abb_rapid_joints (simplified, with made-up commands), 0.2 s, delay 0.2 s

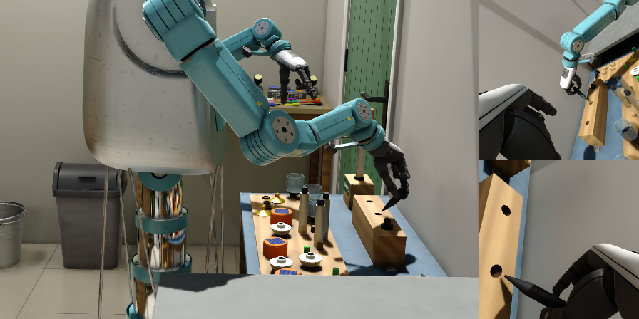R joints 39 6 -52 78 4 -60 -1, 558 -34 905, 33 -33 -88, 70 71 0, 12, tips 15 29 124, 15 66 125, 7 45 63. L joints -12 44 25 130 85 -75 -33, 344 293 1063, 17 -20 -97, -60 75 -26, 72, tips 15 12 123, 15 -105 124, 6 -44 74. Torso joints 412. Base. Camera 133 -1652 1404, 3 97 -26, 100 -2 3
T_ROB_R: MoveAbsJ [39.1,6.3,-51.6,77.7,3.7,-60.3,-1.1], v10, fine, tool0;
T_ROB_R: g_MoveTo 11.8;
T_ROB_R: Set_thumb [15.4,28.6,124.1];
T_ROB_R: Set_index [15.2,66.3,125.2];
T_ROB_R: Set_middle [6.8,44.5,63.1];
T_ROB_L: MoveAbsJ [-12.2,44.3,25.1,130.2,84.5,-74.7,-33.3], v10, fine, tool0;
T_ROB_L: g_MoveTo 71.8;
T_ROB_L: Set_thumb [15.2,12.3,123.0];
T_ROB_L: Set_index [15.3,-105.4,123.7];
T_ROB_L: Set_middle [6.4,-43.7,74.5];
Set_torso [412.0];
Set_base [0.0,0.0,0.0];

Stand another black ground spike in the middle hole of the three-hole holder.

T_ROB_R: MoveAbsJ [37.6,5.5,-52.3,77.5,1.5,-59.7,0.4], v80, fine, tool0;
T_ROB_R: g_MoveTo 0.0;
T_ROB_R: Set_thumb [16.3,38.4,121.6];
T_ROB_R: Set_index [16.4,57.4,122.7];
T_ROB_R: Set_middle [6.8,44.5,63.0];
T_ROB_L: Set_thumb [15.2,12.0,123.1];
T_ROB_L: Set_index [15.6,-105.7,124.2];
T_ROB_L: Set_middle [6.3,-43.4,74.3];
